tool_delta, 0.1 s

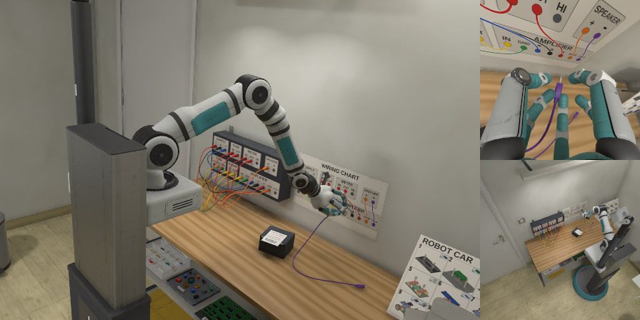R 457 695 1418, 75 62 24, 7 28 -96, 39, tips 0 -36 146, 35 -12 147, 22 29 147, 0 10 147, -12 -10 147. Base. Camera 1688, 3 34 94, 100 -9 0

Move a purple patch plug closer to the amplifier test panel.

R488455463504498496485t500500500i500500500m500500500r498489496l505509496 B500500500
